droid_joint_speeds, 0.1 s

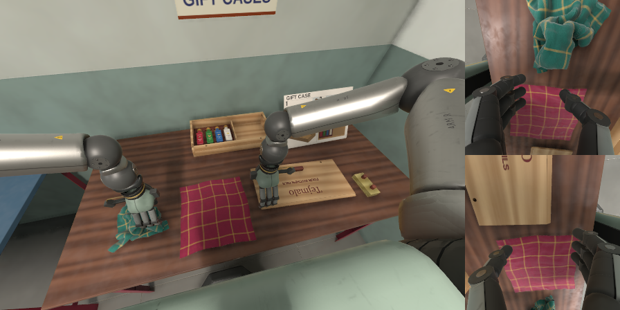R joints 103 42 -120 124 -67 -3 -11, 412 -194 950, -1 1 -100, -100 1 1, 100, tips 0 -61 145, 23 57 147, 0 57 147, -23 57 147. L joints 106 42 -125 125 -64 -2 -12, 413 210 950, -1 0 -100, 100 0 -1, 56, tips 0 38 145, 23 -36 146, 0 -36 146, -23 -36 146. Torso joints 813. Base. Head -12 50. Camera 132 -16 1535, 63 -13 -77, -21 -98 0

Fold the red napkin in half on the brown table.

[-0.38, -0.51, 0.04, -0.31, 0.13, -0.22, 0.21, 0.33, 0.000, 0.019, -0.009, 0.000, -0.031, 0.000, 0.000, -0.031, -0.010, 0.000, -0.031, -0.010, -0.44, -0.59, 0.11, -0.39, 0.15, -0.12, 0.24, 0.56, 0.000, 0.000, 0.000, 0.000, 0.000, 0.000, 0.000, 0.000, 0.000, 0.000, 0.000, 0.000, 0.000, 0.000, 0.000, 0.00, 0.00, 0.00]
